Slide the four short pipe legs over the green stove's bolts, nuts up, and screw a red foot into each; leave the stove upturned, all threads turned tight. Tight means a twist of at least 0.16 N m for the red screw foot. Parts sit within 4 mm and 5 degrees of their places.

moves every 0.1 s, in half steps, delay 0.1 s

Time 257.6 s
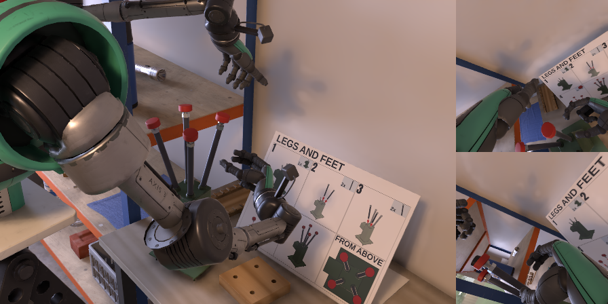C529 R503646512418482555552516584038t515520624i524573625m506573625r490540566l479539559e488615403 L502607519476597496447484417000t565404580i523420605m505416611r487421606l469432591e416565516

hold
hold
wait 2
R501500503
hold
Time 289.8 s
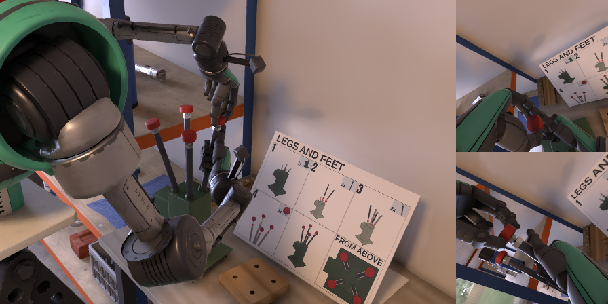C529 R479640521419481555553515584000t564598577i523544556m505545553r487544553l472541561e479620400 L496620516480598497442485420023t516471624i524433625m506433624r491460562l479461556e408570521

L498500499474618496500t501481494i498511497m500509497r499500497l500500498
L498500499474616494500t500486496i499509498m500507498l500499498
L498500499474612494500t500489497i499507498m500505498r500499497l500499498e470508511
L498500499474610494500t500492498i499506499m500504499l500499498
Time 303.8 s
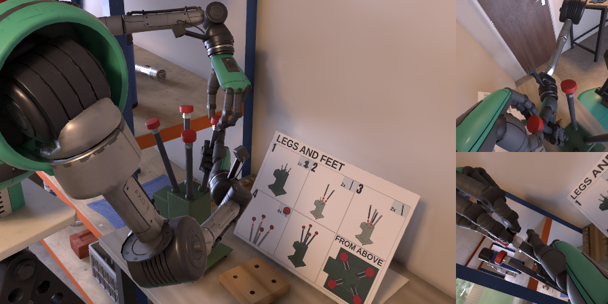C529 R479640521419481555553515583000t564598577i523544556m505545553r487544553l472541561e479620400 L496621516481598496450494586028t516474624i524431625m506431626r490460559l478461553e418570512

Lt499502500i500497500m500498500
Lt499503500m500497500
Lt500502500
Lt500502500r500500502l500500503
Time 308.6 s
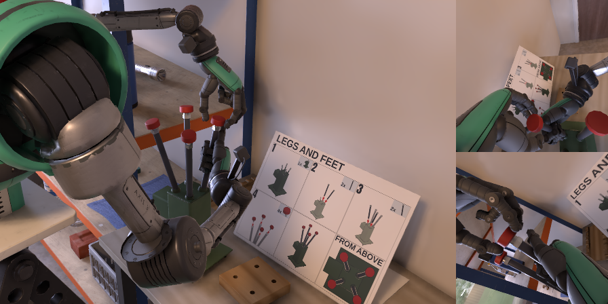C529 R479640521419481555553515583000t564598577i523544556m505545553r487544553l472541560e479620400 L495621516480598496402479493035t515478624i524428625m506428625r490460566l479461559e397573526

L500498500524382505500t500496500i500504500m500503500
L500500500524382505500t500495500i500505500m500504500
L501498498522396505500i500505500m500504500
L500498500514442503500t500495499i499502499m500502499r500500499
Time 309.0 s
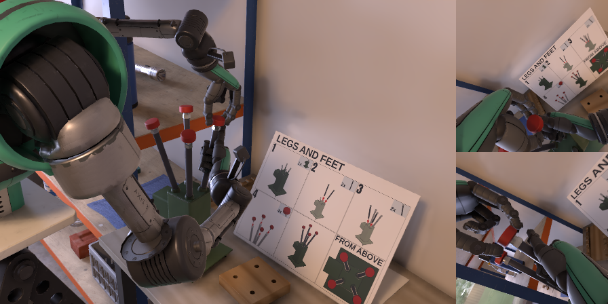C529 R479640521419481555553515584000t564598577i523544556m505545553r487544553l472541560e479620400 L496621516481598495437484424028t515474624i524432626m506431625r490459566l478461559e406573522

L498498499503496503500t502483495i498508498m500507497r500500497l500499498
L496498500491550501500t503471489i498514495m499513494l501500497
L496498500482586497500t503470488i498516495m499514495r500500497l501499497
L497498501478602495500t502470488i498518495m500515495r500500497l501499498
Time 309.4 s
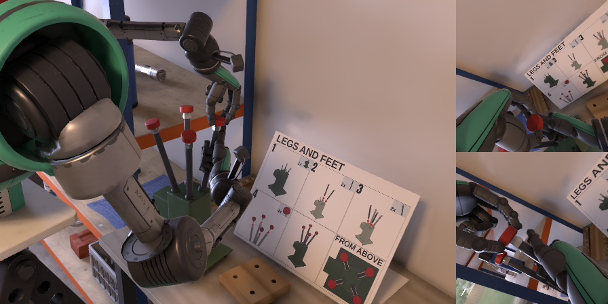C529 R479640521419481555553515583000t564598577i523544556m505545553r487544553l472541560e479620400 L496621516480598496422482440023t518470623i523432625m505433624r490460563l479461557e402573523

L498498499478604495500i498519494r500500497l501499498
L500498496478606495500t495473489m500512495r500500497l500500498
Rl500500498 L500498496476606495500t491478492i499515496m500509497l500500498
L500498496476606495500t490484494i499512497m500506497r500499497l500500498
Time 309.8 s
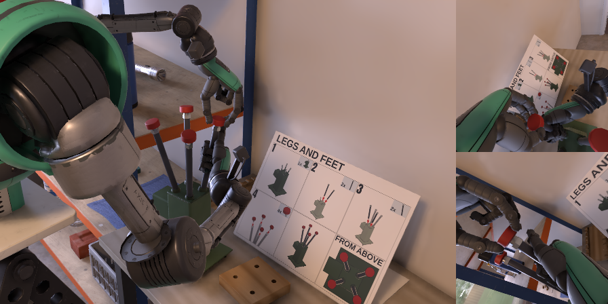C529 R479640521419481556554515583000t564598577i523544556m505545553r487544553l472541560e479620399 L496621516480598497402480509022t521470623i523431625m505435624r490460560l479460554e398575525

L498498495476606495500t494490497i500507498m501504498r500500499
L497498497476606495500t500498500i500502500m500502500r500500501l500500501
L499498497478594495500t504500500i500499500m500501500
L498498495486558497500t502501500i499498500m501500500
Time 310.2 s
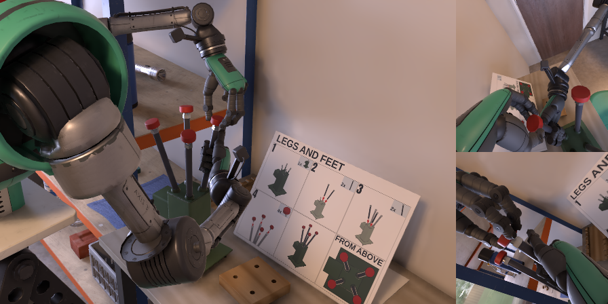C529 R479640521419481556554515583000t563598577i523544556m505545553r487544553l472540560e479620399 L496621516480598496431489572025t522471624i524432625m505433625r490459560l478460554e410574518

Lt500501499i499497500m500499499
L497498501t499502500i500497500
Lt499503500i500497500m500497500
Li500499500
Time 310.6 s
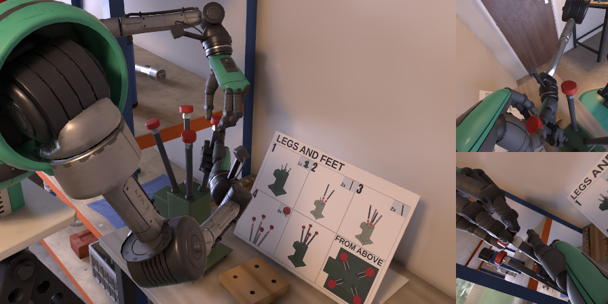C529 R479640521419481555553515583000t563598577i523544556m505545553r487544553l472540560e479620400 L496620516481598496439491578030t522474624i523428625m505431624r490459560l478460554e413573516

L500500500507470503500i500501500m500499500e468502521
L500500500516426504500t496503500m501500500r500500502l500500502
L496500500522396505500t495503501m501499501r500501503l500500503
L494500500523388503500t495502501r500501503
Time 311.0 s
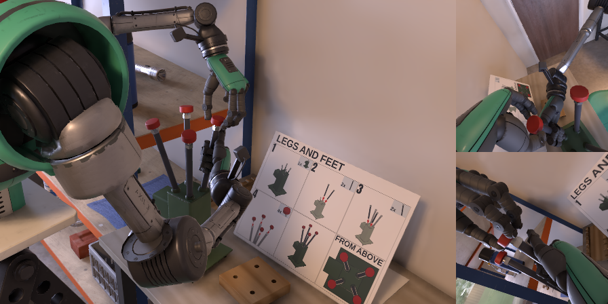C529 R479640521419481555553515583000t563598577i523544556m505545553r487544552l472540560e479620400 L496621516480598497418485555033t520477624i523429625m505429625r490459561l478460555e407574520

L496498499523388503500t496496500i500505500m501504500r500500504l501501504
L501498498522388505500
L503498499518408503500t499495500i500499500m500501500
L502498501511450500500t500498500i500502500m500502500
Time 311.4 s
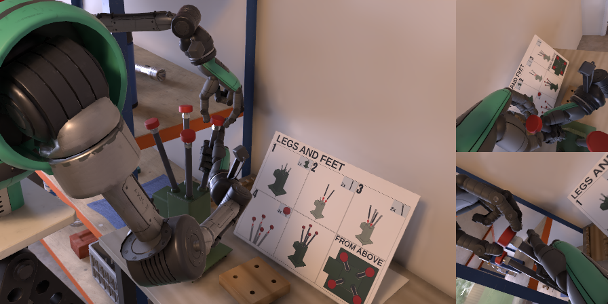C529 R479640521419481555553515584000t563598577i523544556m505545553r487544552l472540560e479620400 L496621516480598496406480473028t515474624i524431626m507430625r490460566l479461560e398573526

L500500500503486499500t501486496i499509498m499508497r500500499l500500498
L498500499498504499500t503470489i498518495m499516494r500500497
L498500499496522500500t505460481i497522492m499520491l501500497
L498500499489552500500t505462482m499518492r500500497e492498503
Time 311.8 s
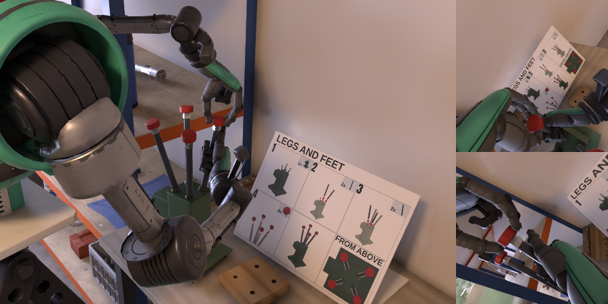C529 R479640521419481555553515583000t563598577i523544556m505545553r487544552l472540560e479620400 L496621516481598496406480472023t516471624i524433625m506433625r490460563l479461557e398573526

L498498499484576498500i497522492m500519492r500500497l501499497
L498498499483586495500t502466484i498521493m500516493r500500497
L499500497481588494500t498470488i499519494m501513495r500500497l500500498
L499498493480590496500t493475490i499517495m500510496r500499497l500500498
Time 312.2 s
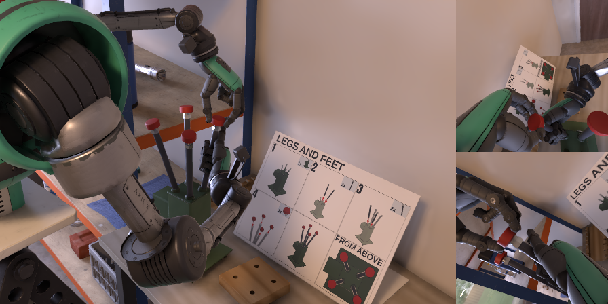C529 R479640521419481556554515583000t564598577i523543556m505545553r487544553l472540560e479620399 L496621517480598497405482527021t522470624i523431625m505436624r490460560l479460554e399574525

L499498493484574498500t491478492i499515496m501508497l500500498
L497498492490542498500t490481494i499514497m501506498r500499498l500499498
L497498497496516499500t492482494
Lt491484495i500512497m501506498r499499499l500499499
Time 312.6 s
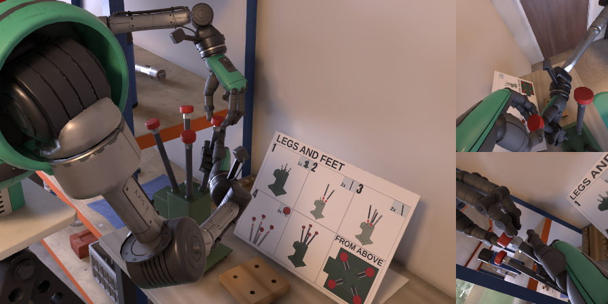C529 R479640521419481556554515583000t564598577i523543556m505545553r487544552l472540560e479620399 L496621516481598496419486557023t519471624i523432626m505435625r491459557l479460552e405574521

Lt491486495i500510497m501505498r499499499l500499499
Lt490486495m501504498
Lt491484495i499511497m501505498r500499499
Ri500501499m500500499r500500499l500500501 Lt496490498i499506499m501503499
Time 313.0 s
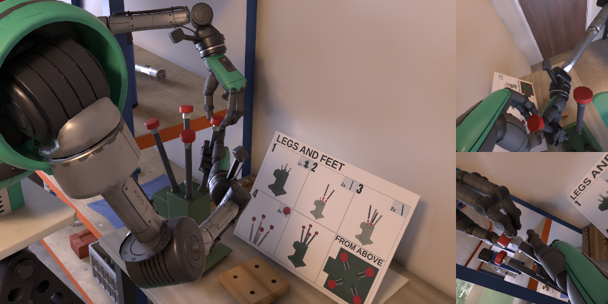C529 R479640521419481556554515583000t564598577i523543556m505545553r487544552l472540560e479620399 L496621516481598496420487558023t516472624i524432626m506434625r490458556l478458551e405574521

Ri499501516m500498517r501498517l500503511 Lt501498500i500501500m500501500r500500501
Ri499516538m500512543r501513542l498518526 Lt502501500i500499500m500499500r500501501
Ri501537544m500538554r499535549l497524525 Lt502501500i500498500m500499500
Ri501541530m500543538r499537533l497523517 Lt502501500i500498500m500498500
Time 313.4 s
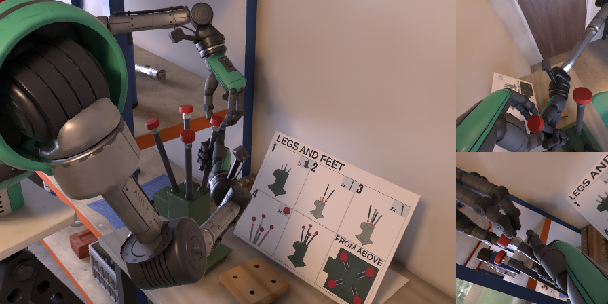C529 R480640521419482556554515583000t564597579i522557595m505555597r488554594l470555585e479620399 L496620516481598496420487558027t517474624i524430626m506433625r490458557l478458551e405574521

Rt501499502i501523510m500526514r499522511l498511506 Lt501502500i500498500m500498500
Rm500511502r499508502l499506502 Lt499505500i500496500m500495500r500500502l500501502
Rm500503500 Lt498505500i500497500m500495500r500502503l500501503
Rt500499501 Lt498503500i500499500m501497500r500501506l501503504
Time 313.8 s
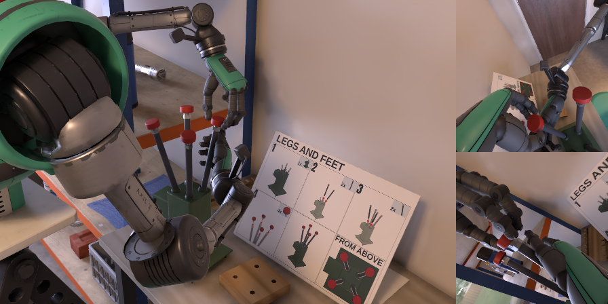C529 R480640521418483555553515583000t566596580i523580605m505584611r487578606l468568591e480620399 L496621516481598496420486559036t517478624i524427626m506428625r490459559l478459553e405574521

Lt498501500l501501505
Rt501498501 Lr500501503
R493498501t500498501 L497498501r500500502l500500503
L498490499t500501500r500500502
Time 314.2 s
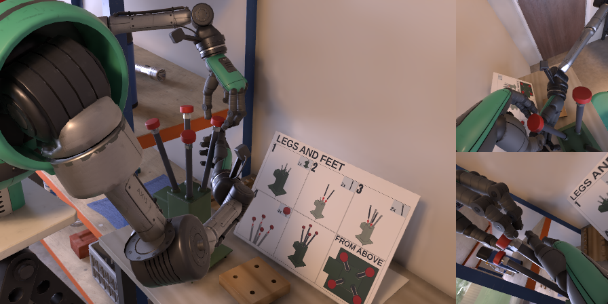C529 R480641521418483555553515583000t564596580i523580605m505584611r487578606l468569591e480619399 L496621516480598496420486558037t515479624i524427626m506427625r490460564l479461558e405574521

Rt500499500 L501478498t500501500
L502464494503500499500i500499499m500499500r500500502l500500501
R494496500t501499500 L497448486505500498500
Rt502499501 L485442468511498494500t500501500i500499500m500499500
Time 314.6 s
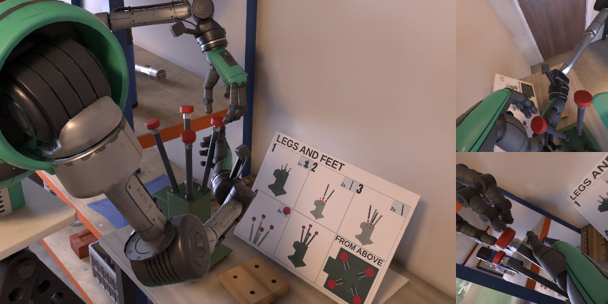C529 R480641521418483555553515584000t562596579i523580605m505584611r487578606l468569591e480619399 L496614515481598498420486558038t515480624i524426625m507426625r490460566l478461559e405572522

Rt503498501 L465450443520498489500e446486532
R492496499t503499501 L448470421526498483500e432492535
R494496498 L439496415529498482500
R496498499 L443516423526498484500
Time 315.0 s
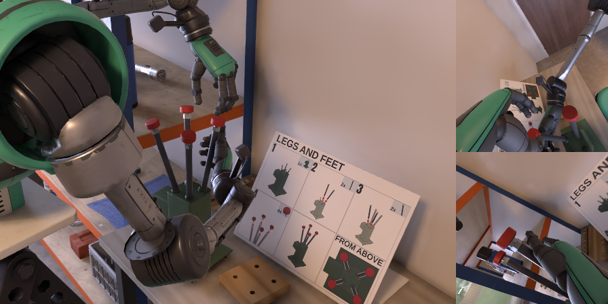C529 R480640521418483555553515584000t564596580i523580605m505584611r487578606l468569591e480619399 L488608502491599514417485554040t515480624i524426626m507426625r490460566l478461560e393570528

R500500500 L458522444519500490500
R506502500t502498500 L475518466511500494500
R513502499 L488512487
R525504497t501499500
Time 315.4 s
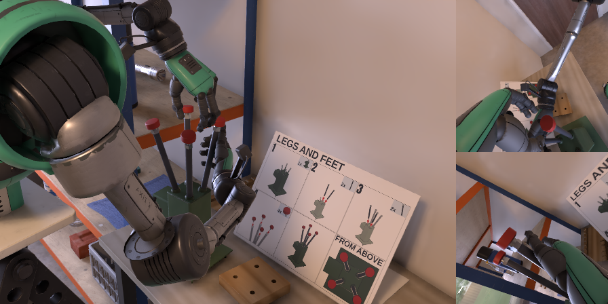C529 R481641520418483555553515584000t566595580i523580605m505584611r487578606l468569591e481619400 L482612495497597524416484552040t515480624i524426626m507426625r490460566l478461560e388572529

R535506493t499501500
R547510485
R555510475
R558510467497504501500
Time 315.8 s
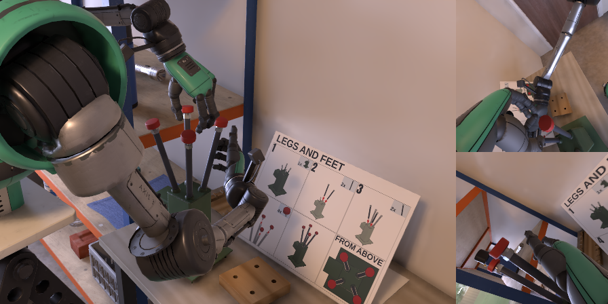C529 R490642518418483555553515584000t565595580i523580605m505584611r487578606l468569591e483618401 L482612495497597523416484552040t515480624i524426626m507426625r490460566l478461560e388572529

R554504462492510499500
R541498458486516498500e521498433
R520492456480522496500e518496406
R499488454478526495500
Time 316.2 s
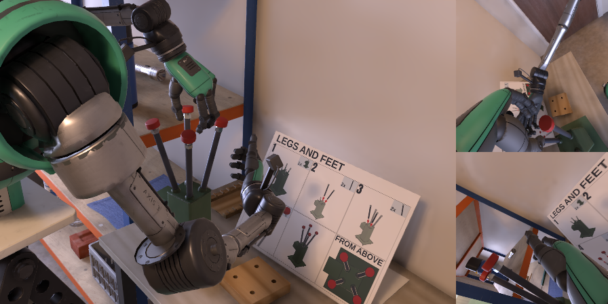C529 R499643510424490564561521576000t565596580i523580605m505584611r487578606l468569591e487617389 L482612495497597523416484552040t515480624i524426626m507426625r490460566l478461560e388572529

R485486453477530493500
R477486454478532491500
R473488459480534490500
R471492460485536490500
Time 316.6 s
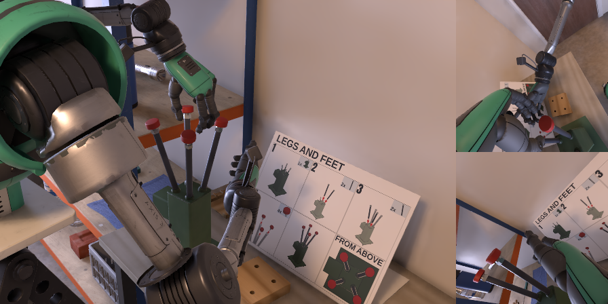C529 R495641501440506580578528557000t565596580i523580605m505584611r487578606l468569591e493611369 L482612495497597523416484552040t515480624i524426626m507426625r490460566l478461560e388572529

R471496460491538490500
R470498462496538490500e484498465
R467500465501538487500
R465500469503538486500
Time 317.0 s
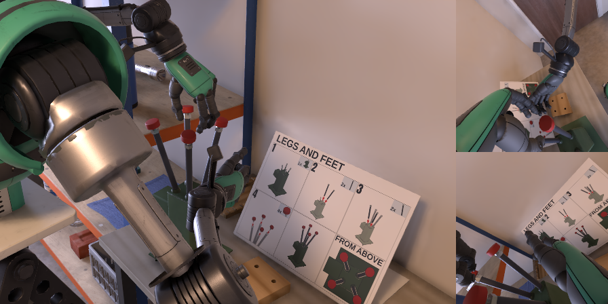C529 R490641494463513592591523533000t565596580i523580605m505584611r487578606l468569591e492608361 L483612495497597523416484552040t515480624i524426626m507426625r490460566l478461560e388572529

R468504472509538489500
R470504477513538490500
R471508480517538490500
R473508482519538490500
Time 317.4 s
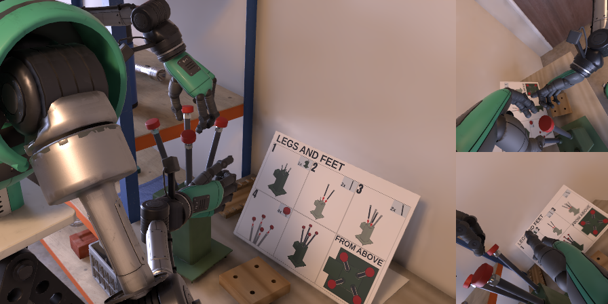C529 R485641489490508599599514509000t565596580i523580605m505584611r487578606l468569591e477616359 L482612495497597523416484552040t515480624i524426626m507426625r490460566l478461560e388572529

R472510484520536493500
R471510486522536494500
R473510493522536494500
R475512503524534495500e447528556
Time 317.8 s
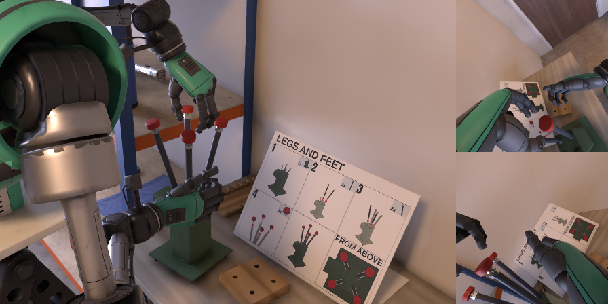C529 R481643486512496599599510489000t565596580i523580605m505584611r487578606l468569591e466620363 L482612495497597523416484552040t515480624i524426626m507426625r490460566l478461560e388572529

R482512517523532496500e454524570
R490512526520528497500
R494508530513520499500
R499508523508512501500
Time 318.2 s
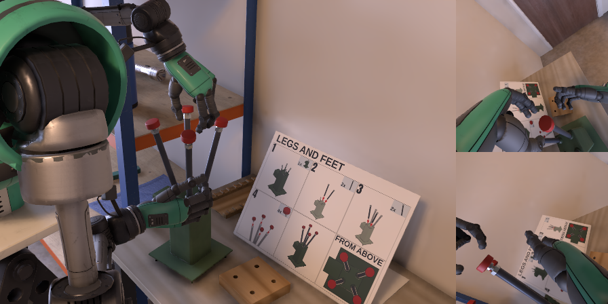C529 R479644489532481593595510470000t565596580i523580605m505584611r487578606l468569591e456625376 L482612495497597524416484552040t515480624i524426626m507426625r490460566l478461560e388572529

R501504513
hold
R500498500500500500500
hold
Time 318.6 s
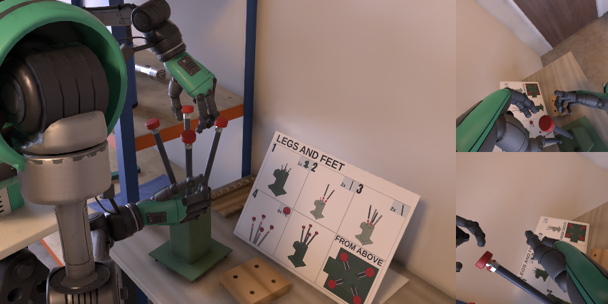C529 R479645491535479591594511466000t565596580i523580605m505584611r487578606l468569591e453626382 L482612495497597524416484552040t515480624i524426626m507426625r490460566l478461560e388572529

hold
R500498506
R500496515498500499500
R503492529
R505488541496500499500
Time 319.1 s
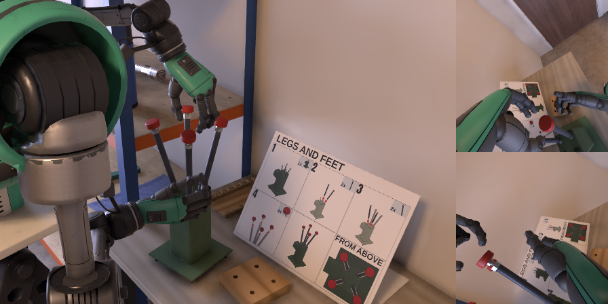C529 R479644493535479591594511466000t565596580i523580605m505584611r487578606l468569591e453626384 L482612495497597523416484552040t515480624i524426626m507426625r490460566l478461560e388572529

R507488548
R509486553
R508488551
R505488545
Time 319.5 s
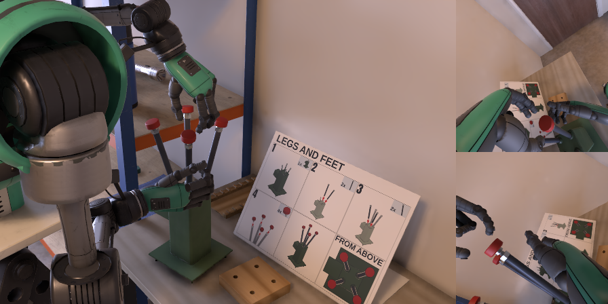C529 R480642503535480591594510466000t565596580i523580605m505584611r487578606l468569591e452626393 L482612495497597524416484552040t515480624i524426626m507426625r490460566l478461560e388572529

R500492537
R497492529i500495498m500495498r500495498l501496498
R496494520i500487493m500486492r501486492l502489493
R497496514i500487493m500486492r501487492
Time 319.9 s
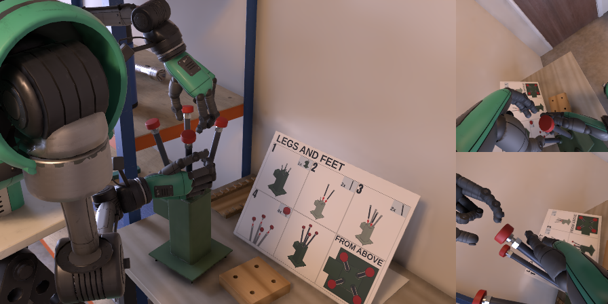C529 R481640510535480591594510466000t565596580i523577603m505581609r487575604l469566589e451626399 L482612495497597523416484552040t515480624i524426626m507426625r490460566l478461560e388572529

R499500508i499489492m500487491r501488491l501491492
Ri499490491m500489490r500490490l500501501
Ri500492490m500490489r500491490l499503503
Ri500493490m500492489r500493489
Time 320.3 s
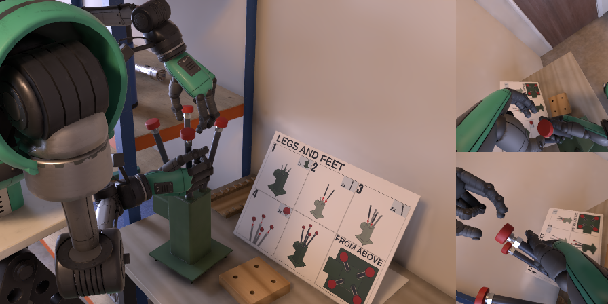C529 R480640512535480591594510466000t565596579i522563593m505564598r488560593l470557583e451625400 L482612495497597524416484552040t515480624i524426626m507426625r490460566l478461560e388572529

Ri500494490m500493489r500494489 L498504499
Ri500498497m500493488r500494489 L496508499498500499500
Ri500502502m500494488r500499499 L494516500496502499500
R500498500i500500499m500500499r501500500l500498498 L491522501494502498500
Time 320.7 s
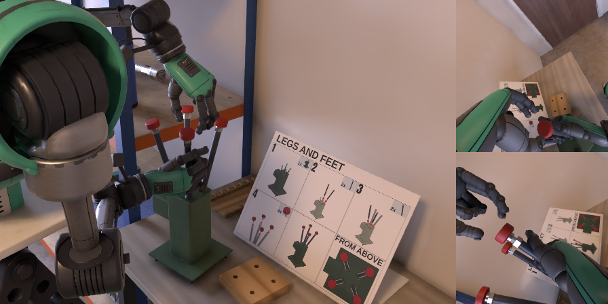C529 R480640512535480591594510466000t565596579i522555583m505553581r488550578l469560586e451625400 L482613495497597523416485552040t515480624i524426626m507426625r490460566l478461560e387573529

Ri500499499m500500499r500500499 L493526501
R502500501i500499498m500500498r500499498l501497498 L497526503
Ri500498497m500499497r500499498l501497498 L500522504
Ri500498496m500499497r500499497l501497497 L499516504
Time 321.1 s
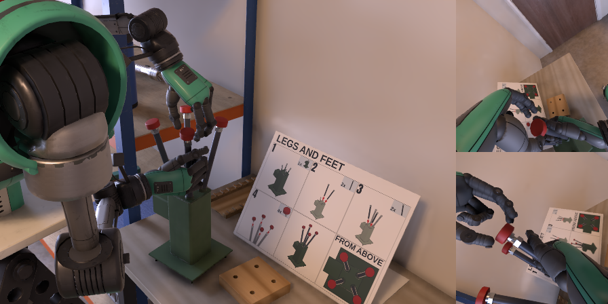C529 R481640512535479591594510466000t564597579i522555583m505551580r488549578l470557584e451625400 L481618495498598521416487553040t515480624i524426626m507426625r490460566l478461560e385576529

R502500501i500498496m500499497l500497497
Ri500498496m500499496r500499497
R502500501m500499496r500499497
Ri500498496m500499496r500499497l500499499
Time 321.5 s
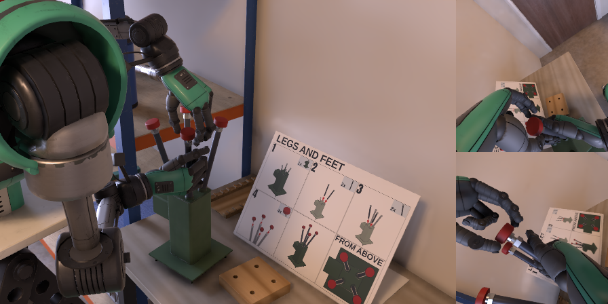C529 R481640512535479591594510466000t564597578i522552581m505549577r488548575l470554581e451625400 L481620495498598521416487553040t515480624i524426626m507426625r490460566l478461560e385576529

Rm500499496r500499497
Ri500499496m500499496r500499497l500499499
Ri500499496m500500496r500499497l500499499 L502500501
Ri500499496m500500496r500500497 L502500501501482496500t500498500i500501500m500501500
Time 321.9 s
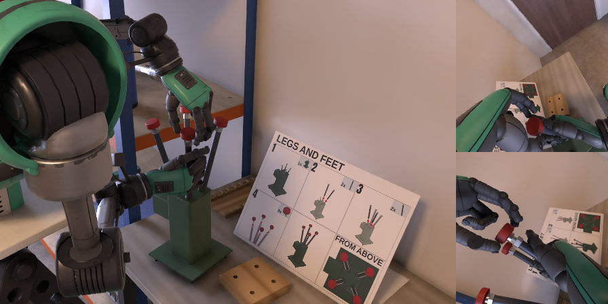C529 R481640512535479591594510466000t564597578i522550578m505547572r488546571l470553580e451625400 L481619495498598521416487553040t515480624i524426626m507426625r490460566l478461560e385576529

Ri500499496m500500496r500500497l500499499 L500500500503440488500t500490498i499505499m500504499r500499498l501500499
Ri500499496m500500496r500500497l500499498 L499500497503404482500t500498500i500502500m500501500r500499500l501500500
Ri500499496m500500496r500500497 L499500497503386475500t501490498i499505499m500505499r500500499l500500499
R500500500i500499496m500500496r500500497l500499498 L501500496504382474500t502482495i499509498m499508497r500500497l500500497
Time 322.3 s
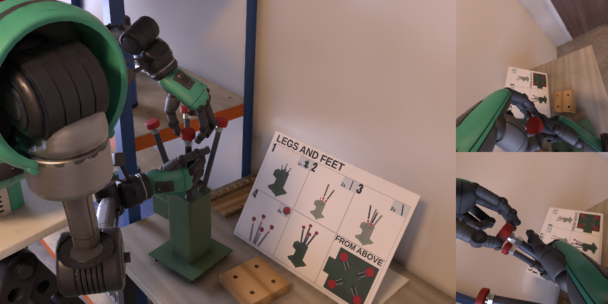C529 R481640512535479591594510466000t564597578i522548576m505546568r488546568l470552579e451625400 L481620496497598521403492521033t515476624i523429625m507428625r490460565l479461559e383578529

Ri500499496m500500496r500500497 L503500497504380474500t504468489i498515496m499514495e560540464
Ri500499496m500500497r500500497 L503498497505400478500t505463483i498518494m499517493r500500497
Ri500499496m500501497r500500497l501499498 L500496500t506464484r500500497l501499498
Ri500500496m500501497r500500497 L497496503502504501500t507462483i498520494m500520493l501499498
